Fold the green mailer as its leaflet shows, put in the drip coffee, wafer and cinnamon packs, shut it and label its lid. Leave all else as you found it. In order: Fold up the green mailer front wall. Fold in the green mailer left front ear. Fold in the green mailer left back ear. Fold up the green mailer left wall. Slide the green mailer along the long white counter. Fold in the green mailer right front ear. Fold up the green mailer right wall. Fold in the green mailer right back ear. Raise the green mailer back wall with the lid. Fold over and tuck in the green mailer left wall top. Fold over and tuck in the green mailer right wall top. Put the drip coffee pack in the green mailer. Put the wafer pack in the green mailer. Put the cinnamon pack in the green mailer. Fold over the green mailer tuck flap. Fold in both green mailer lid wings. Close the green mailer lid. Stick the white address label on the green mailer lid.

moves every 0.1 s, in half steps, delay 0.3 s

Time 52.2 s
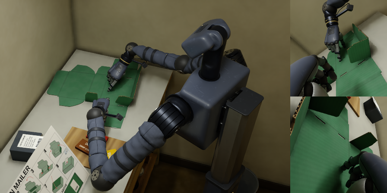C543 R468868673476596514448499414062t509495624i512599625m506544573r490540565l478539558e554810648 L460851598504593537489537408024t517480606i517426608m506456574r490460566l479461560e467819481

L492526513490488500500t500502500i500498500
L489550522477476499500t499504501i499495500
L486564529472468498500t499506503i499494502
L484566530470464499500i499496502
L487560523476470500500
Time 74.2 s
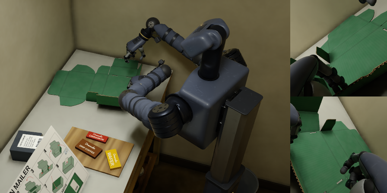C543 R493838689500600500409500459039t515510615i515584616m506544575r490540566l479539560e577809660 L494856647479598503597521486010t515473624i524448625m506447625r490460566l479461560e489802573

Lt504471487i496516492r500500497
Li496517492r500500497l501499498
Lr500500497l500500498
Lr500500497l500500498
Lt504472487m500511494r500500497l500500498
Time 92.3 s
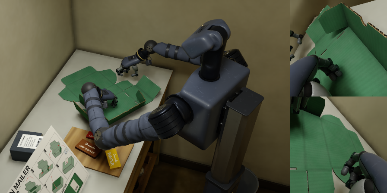C543 R483860680490599499401490491031t515515608i516579609m506544574r490540566l479539559e586812660 L460867626492599512424502435059t515490624i524416625m507416625r490460566l479461560e465818533

hold
R496508505498502501500 Lt503499501
R495524511499502503500 Li500494500
R494540516499500506500
R496544515 Lt502499500i500496500
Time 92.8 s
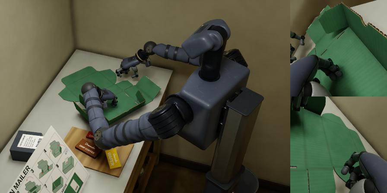C543 R483861680489599499401489491033t515514609i515580609m506544574r490540566l479539559e586812660 L460866626492599513424502435059t515490625i524416626m507416625r490460566l479461560e465818533

R495538511499500503500 Lt501495500i500501500m500502500r500500499l500500499
R495532506 Lt501490499i500503500m500505500r500500497l500500497
R495528503 Lt501488499i500504500
R492518498499500503500 Lt501490499m500502500r500500497l501500497
R485512493499500506500 Lt501492500m500499500r500500497
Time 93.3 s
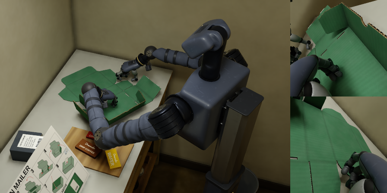C543 R482869682486599499401486491033t515514609i515580609m506544574r490540566l479539559e584815658 L460866626492599512424502435059t515491625i523416625m507417625r490460566l479460559e465818533

R480512489497500507500 Lt501495500i500503500m500498500r500500497l501499498
R482510488497500507500 Lt501496500i501502500m500498500l500499498
R486508490498498511500 Lt501496500i501501500m500498500r499499499l500500499
R488506494497498517500t503501501 Lt501496500r500499500l500500501
R488506494495500518500t504502501 L495534496t501496500i501499501r500499502
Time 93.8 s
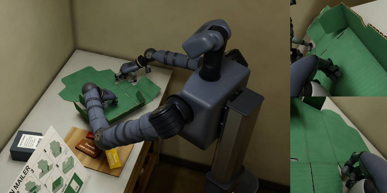C543 R481870681481598499402481492034t513513608i515580609m506544574r490540566l479539559e584817656 L461867626492599512424502435058t514491624i523417625m507419625r490460561l479460554e466819533

R488504494495500518500t505502500 Lt501497500m500499500r500500502l500501502
R488502494497500517500t505503500 Lr500500502l500501502
R488500494497500517500t506503499
R488498494497500517500t506504499 Lr500500501l500500501
R490494492497500514500t507504499 Lr500500501l500500501
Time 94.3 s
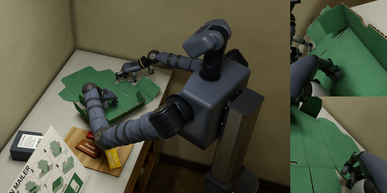C543 R480869681469595498405469491035t513512610i515580609m506544574r490540566l479539559e587819654 L461867627492599513424502435059t514492624i523418625m507418625r490459562l479460556e466819533

R487488492497500509500t507505499 L497534495
R483480490497500502500e505492507 Lr500500501
R471468479499500484500t508506498 Ll501500501
R456460467501500466500 Lm500499500
R445466458502500453500
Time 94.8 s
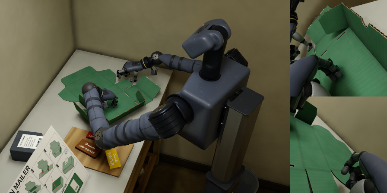C543 R480865681460592497409460491035t513512610i515580609m506544574r490540566l479539559e590821653 L461867627492599513424502435060t514493624i523419625m507417625r490459564l478461558e466819533

R445474465503502452500t499500500
R456484474503502469500t496497501
R472494483502502489500t496501498i501496498 L499534498
R486502490499502503500t498503499i501495499m500500499
R492504496500500510500t499502498i500498498m500500501
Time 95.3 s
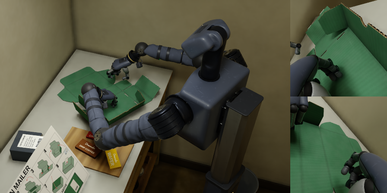C543 R470857672493600499401493491031t518516608i515580609m506544574r490540566l479539559e573810659 L460867626492599513425502434059t515492624i523418625m507416625r490459565l479461558e466819533

R487510492499500516500t500503499i500499499m500500501
R476514483496500519500t501508498i501495498m500500498r500501498l500500499 L498534497
R461526471496500527500t500501500i500498500m500500499r500501500l501500500
R450538462497500531500t500504499i501494499m500500498r500500499l500500499
R452554465498500526500t500497501i500501501m500500501r500500501l500500501
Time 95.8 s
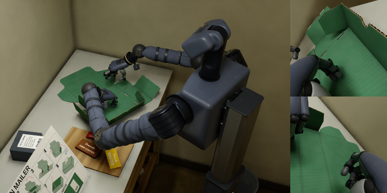C543 R466857668483599498402483491023t516521606i516574607m506544574r490540565l479539559e574813657 L460867627492599513425502434060t515493624i523419625m507416625r490459565l479461558e466818533

R464558476499500520500
R480542489499500513500
R494514502
R509476513
R521450524499500498500
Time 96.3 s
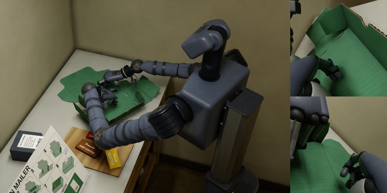C543 R456868659464593497407463492023t517521606i517573607m506543574r490540566l478539559e572821649 L460867626492599512425502434060t515493624i523419625m507416625r490459565l479461558e466818533

R537438540499500496500
R550444548500498490500
R555454552501488484500
R552462544504476481500
R539470524509456482500
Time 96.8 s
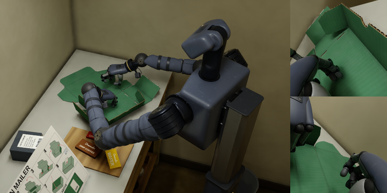C543 R464855666465594497407465491024t517520607i517574608m506544574r490541566l478539560e580817655 L460867627492599513425502434060t515493624i523419625m507416625r490459565l479461558e466818533

R524476503510438483500
R513478491511432485500
R508480490511438488500
R502488496504460492500
R498498501
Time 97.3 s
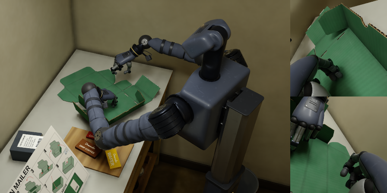C543 R475847671480598495413480456024t517520607i517574608m506544574r490541566l478539560e579809661 L460867627492599513425502434060t515493624i523419625m507416625r490459565l479461558e466818533

hold
hold
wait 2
Rt500499501i500501502m500500501
Rt501495508i500508510m499501512
Rt502485516i501520517m499510532
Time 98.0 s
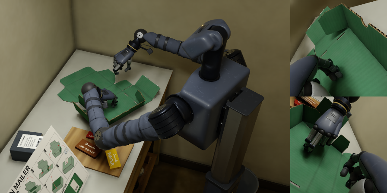C543 R476844669486599495425486436024t517520607i517574608m506544574r490541566l478539560e572804662 L460867627492599512425502434060t515493624i523419625m507416625r490459565l479461558e466818533

Rt501475515i504527513m499539546
Rt498475507i506521505m501559536
Rt498485501i504507500m501550516
Rt498494499i504503499m501525501
Rt499497499m501509499
hold
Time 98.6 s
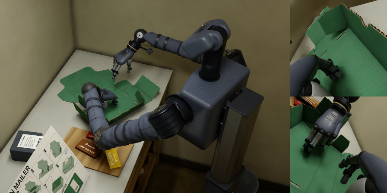C543 R476844669486599495425486436090t517492624i521605625m506590626r490541566l478539560e572804662 L460867627492599513424502434060t515493624i523419625m507416625r490459565l479461558e466818533

hold
Ri500504499
hold
hold
hold
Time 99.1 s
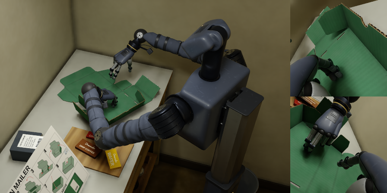C543 R476844669486599495425486436096t516488623i524603625m507607625r490541566l478539560e572804662 L460867627492599512424502434060t515493624i523419625m507416625r490459565l479461558e466818533

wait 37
Ri499500500m499496501
Ri497500500m498477498
Ri494500500m498449480
Ri493500499m500445456
Rm502467457
Rm501489475
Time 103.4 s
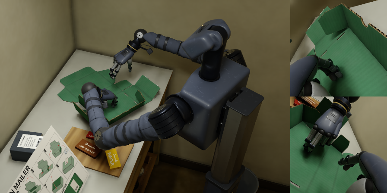C543 R476844669486599495425486436096t515488623i523606624m506598625r490541566l478539560e572804662 L460867627492599513424502434060t515493624i523419625m507416625r490459565l479461558e466818533

Ri499500500m501498492
Rm500499495
hold
hold
hold
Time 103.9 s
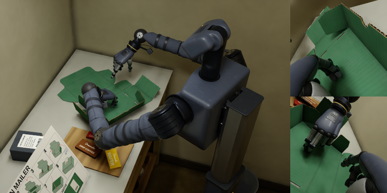C543 R476844669486599495425486436072t515488623i515606623m506544578r490541566l478539560e572804662 L460867627492599513424502434060t515493624i523419625m507416625r490459565l479461558e466818533

R498510508500502500500t500503501i500497501
R499514513499504498500t500505502i500495502
R501518516499506498500
R501520516499508498500t500505501i500495501
R504524519498510497500t500509502i500491502m500500499l500500499
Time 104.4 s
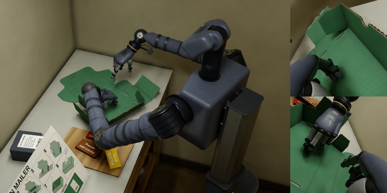C543 R477845670486599495424486437069t515490624i515603624m506544575r490541566l478539560e572804662 L460867627492599513425502434060t515493624i523419625m507416625r490459565l479461558e466818533

R504524524496512498500t500502500i500498500m500500499l501500500
R505526525497512499500t499500500i500499500
R504526524499512498500t500507501i500492501m500500499r500500499l500500499
R506528523498512497500t500501499i500499499m500500501r500500501l500500501
R506528523496512498500t500505499i500499499m500500501r500500501l500500501
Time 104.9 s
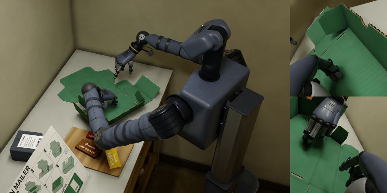C543 R479850675486599494418486445059t515496625i515596626m506544574r490541566l479539559e574806662 L460867627492599512425502434060t515493624i523419625m507416625r490459565l479461558e466818533

R504530519497510499500t500499499i500501499l500500501
R501532516499508498500t500503499i500496498e502502499
R499536513t500503498i500495497
R498534511500504500500t500504497i500494493
R497534507t500505493i500496493
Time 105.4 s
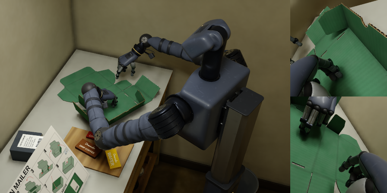C543 R481856679487599494413486453052t515501625i515592625m506544574r490540566l479539560e575807661 L460867627492599513424502434060t515493624i523419625m507416625r490459565l479461558e466818533

R498532504t500504493i500496492
R498528504t500503494i500497494
R496526505t500505498i500497500r500500499l500500499
R495524503t500513497i501490498m500500498r500500498l500500498
R497522502t500504494i500498497m501500500r499500500l501500500
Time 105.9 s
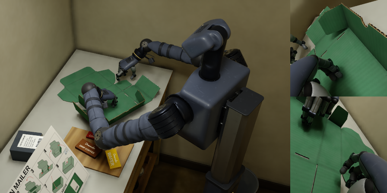C543 R481865680487599494412486455039t516509616i516582614m506544574r490540566l479539560e574809659 L460867627492599512424502434060t515493624i523419625m507416625r490459565l479461558e466818533

R498528504t500506499i500494498m500500499r500500499l501500499
R495532503t501512498i501488496m500500497r500500497l501501498
R489522498498500501500t500498500i500502500m500500501r500500501l500500501
R484518491495498503500t500501499i500500499m500500499r500500499l500500499 L498534497
R479514488495498506500t501491498i499510499m500500502r500500502l500500502
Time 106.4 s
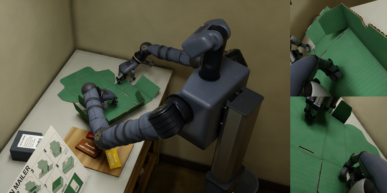C543 R481870680487599494412486455022t515521612i516572612m506544573r490540564l479539558e572811657 L460867626492599513424502434060t515493624i523419625m507416625r490459565l479461558e466818533

R481514486495500506500t501494497l500500501
R485510489494500509500t501496498
R491506494492500513500t503498499
R492504496490500514500
R493504497490500514500t504501500
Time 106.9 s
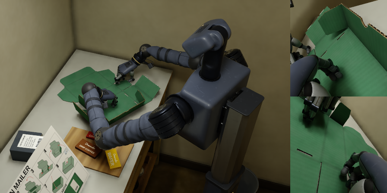C543 R479870678483598492413481455034t513512608i516579610m506544574r490540566l479539559e571812656 L460867626492599513424502434060t515493624i523419625m507416625r490459565l479461558e466818533

R493502497490500514500
R495500496490500514500t505502500
R495498496492500513500t505503500
R493494497493500512500t505504500
R492492496492500513500
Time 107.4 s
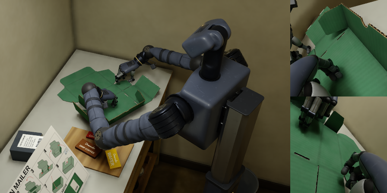C543 R479868678470594485416466457036t514511608i515579610m506544574r490540566l479539560e573815655 L460867627492599512425502434060t515493624i523419625m507416625r490459565l479461558e466818533

R491492494492500510500t505504499
R491498494495498506500t504504499
hold
hold
R479482483504500488500t504504499
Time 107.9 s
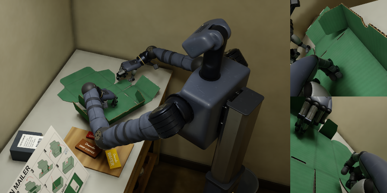C543 R479866679461590481420457458034t515513609i515579610m506544574r490540566l479539560e574816654 L460867627492599512424502434060t515493624i523420625m507416625r490459565l479461558e466818533

R466464475511500473500
R451458461519500460500e478456527
R439468450522502454500
R439484450517506464500
R449502457508510480500t503503500i501497498
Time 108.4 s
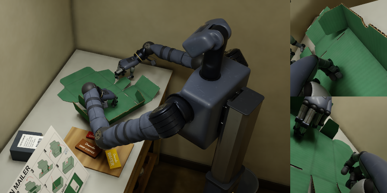C543 R477861677473595487415470456033t515513608i515579610m506544574r490540566l479539560e575813656 L461867627492599512424502435060t515494624i523420625m507416625r490459565l479461558e466818533

R469506483502514496500t499504499i500496499
R487504499496516508500t498505499i500495499m500500498r500500498l500500498
R491508501493518515500t499507498i501495498m500500497r500500497
R481512494494518519500t500507498i501494497m500500497r500500497l501500497 L501534497
R460522474491510526500t500507498i501494498m500500497r500500497
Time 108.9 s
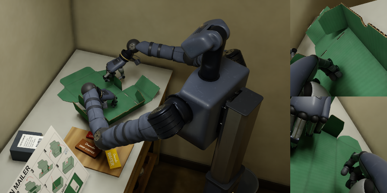C543 R467857668492600497408491463026t517518607i516576608m506544573r490540565l479539559e566807658 L460867626492599513425502434059t515492624i523418625m507416625r490459565l479461558e466818533

R446536460489502530500t501497500i500502501m500500503r500500502l500500502 L497534495
R448554460490500528500t501495501i499504502r500500502l500500502
R462562473493502522500t501494501
R481544486t500496501r500500502l500500501
R493514500499500503500
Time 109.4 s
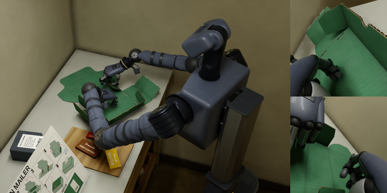C543 R457863660469595490410467472022t517521606i517573607m506543573r490540564l479539558e566816650 L460867626492599513425502434060t515493624i523419625m507416625r490459565l479461558e466818533

R507490510t501499501
R516466520t502499501
R528448534499500498500e540480538
R541446542501500494500t500501500
R548454549503498491500t498502500
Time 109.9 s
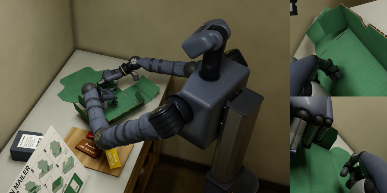C543 R456864659465593489411463472026t517518607i516574608m506544574r490540566l478539559e566819648 L460867626492599513425502434060t515492624i523419625m507416625r490459565l479461558e466818533

R550464548505494487500
R544468533508476483500
R535468515514456481500
R526470502515448483500
R515474494514450485500
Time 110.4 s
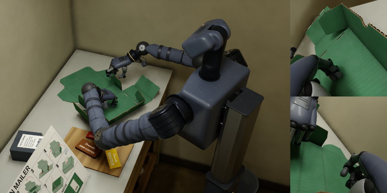C543 R469851669472596492410471468024t516519607i516574608m506544574r490540566l478539559e576812658 L460867626492599513425502434060t515493624i523419625m507416625r490459565l479461558e466818533

R507486495509466492500
hold
hold
hold
hold
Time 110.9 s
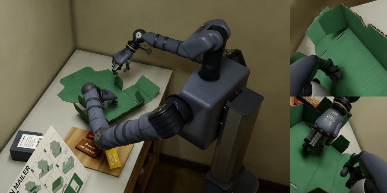C543 R475844669486599495426486434024t516520607i516574608m506544574r490540566l478539559e570803662 L460867626492599513425502434060t515492624i523419625m507416625r490459565l479461558e466818533

hold
R494504502
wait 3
Ri500501502m500500501
Rt501496508i500508510m499501512
Rt502485515i501519516m498513533
Rt499475515i505526513m499544546
Rt498475508i507521505m501557536
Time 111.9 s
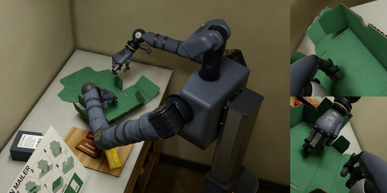C543 R475844669486599495426486434025t516520607i516575610m506544575r490540566l478539559e570803662 L460867626492599513425502434060t515492624i523419625m507416625r490459565l479461558e466818533

Rt500484501i506510500m502545515
Rt499494499i503503499m502524501
Rt499497499i501501500m500509499
hold
hold
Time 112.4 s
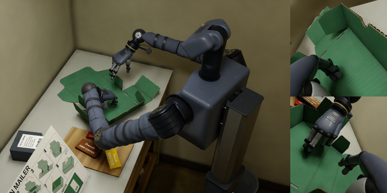C543 R475844669486599495426486434096t516490624i523605624m506601626r490540566l478539559e570803662 L460867626492599513425502434060t515492624i523419625m507416625r490459565l479461558e466818533

hold
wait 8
R498508504t500502501i500498501m500497500
R498510504t500504501i500496501m500495500
R495510503t500508502i500499500m500498500
R495510503t500515502i500496501m500496501r500500498l500500499
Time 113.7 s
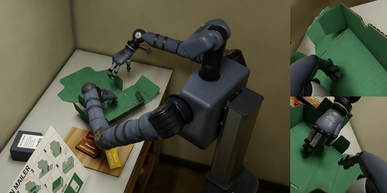C543 R475844669486599495426486434096t515488623i523606624m506606625r490540566l478539559e570803662 L460867626492599513425502434060t515492624i523419625m507416625r490459565l479461558e466818533

R495510503t500503501m500498501r499500500l501500500
R496510505t500509502i500493502m500493501r500500499l501500499
R496510505t500498499i500498500m500498500r500500501l500500501
R495512503i500498499m500497499
R495512503m500497499
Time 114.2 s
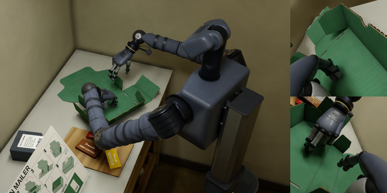C543 R475846669486599495426486434087t515499626i523600626m506600626r490540565l479539559e570803662 L460867626492599513425502434060t515492624i523419625m507416625r490459565l479461558e466818533

R496510505t500501499i500498499m500496499
R496510505t500503500i500496500m500495500
R495512503t500504500i500495500m500495500
R497512502t500504500i500495500m501495500
R497510502t500504500i500495500m501495500
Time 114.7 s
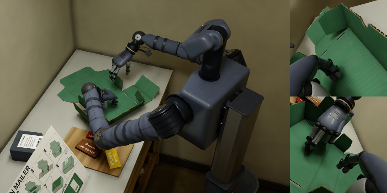C543 R475848669486599495426486434080t515500625i523595625m506594625r490540566l478539560e569804661 L460867626492599513425502434060t515492624i523419625m507416625r490459565l479461558e466818533

R496510505t500504500i500495500m500495500
R496512505t500504500i500495500m500495500
R495512503t500504500i500495500m500495500
R497510502t500504500i500495500m500495500
R497510502t500504500i500495500m500496500
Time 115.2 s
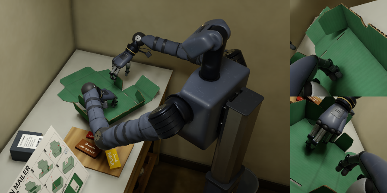C543 R475850669486599495426486434066t515506625i523587625m506586625r490540566l478539560e569805661 L460867626492599513425502434060t515492624i523419625m507416625r490459565l479461558e466818533

R496512505t500504500i500495500m500495500
R495512503t500504500i500495500m500496500
R495510503t500504500i500495500m500495500
R495510503t500504500i500496500m500496500
R496510505t500504500i500495500m500496500
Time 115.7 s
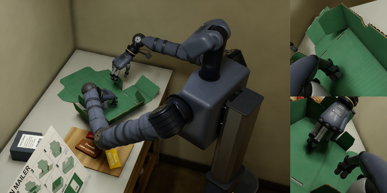C543 R475852669486599495426486434052t515512625i523579625m506579625r490540566l478539560e569805660 L460867626492599513425502434060t515492624i523419625m507416625r490459565l479461558e466818533

R495510503t500504500m500496500
R495510503t500505500i500495500m500496500
R497512502t500505500m500496500
R498512504t500505500i500495500m500496500
R496510505t500505500m500496500
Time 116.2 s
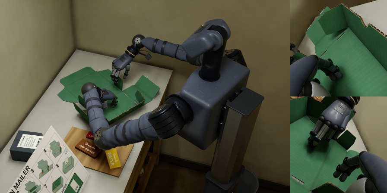C543 R475853668486599495426486434040t515518625i523572625m506572625r490540566l478539560e569806660 L460867626492599513425502434060t515492624i523419625m507416625r490459565l479461558e466818533

R496510505t500505500i501495500m500496500
R495510503t500505500m500496500
R495510503t500505500i500497500
Rt500504499i499498500
Rt501512497i499494499m500495499r500500498l501500498
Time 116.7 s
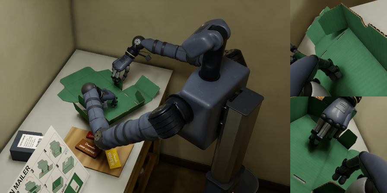C543 R475855669486599495426486434025t515525625i524565625m506566625r490540566l478539560e568807659 L460867626492599513425502434060t515492624i523419625m507416625r490459565l479461558e466818533

Rt500504499i500498500m500499500r500500499l501500500
Rt501513496i499494498m500494498r500500498l500500499
Rt499499502i501497501m500497501r500500501l500500501
Rt499498502i501497501m500497501
Rt499497502i501498501m500497501
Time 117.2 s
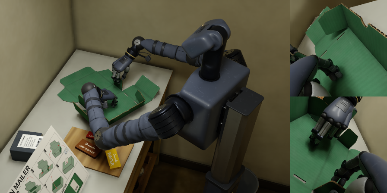C543 R475856668486599495426486434011t516535623i523560625m506561625r490540565l479539559e568807659 L460867626492599513425502434060t515492624i523419625m507416625r490459565l479461558e466818533

Rt500503500i500494499m500495500
Rt500505500i500494500m500495500
Rm500495500
Rt501507498i499496498m500497498
Rt502521491i497490495m499491495r500500498l500500498
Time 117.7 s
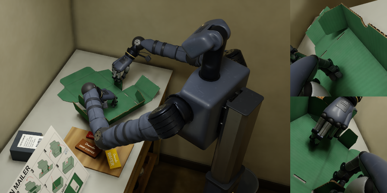C543 R475856668486599495426486434002t515537624i524554625m506555625r490540566l479539560e568807659 L460867626492599513425502434060t515492624i523419625m507416625r490459565l479461558e466818533

Rt504534482i495484491m498486491r500500497l501500497
Rt505535480i495482490m498484490r500500497
Rt505535481i494481491m497483490r500500497l501501497
Rr500500497
R498502501i495480490r500500497l500500498
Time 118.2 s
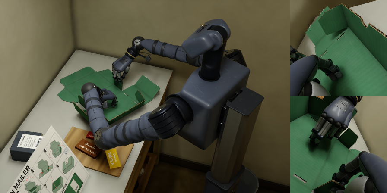C543 R475856669486599495426486434000t515540624i524552625m508552625r490540563l479539557e568807659 L460867626492599513425502434060t515492624i523419625m507416625r490459565l479461558e466818533

R506500491500500500500i494481490r500500497l500500498
R512498479504500502500e536506510
R520498472506500505500r500501498l500501498
R525502469507500507500
R525508466512498511500
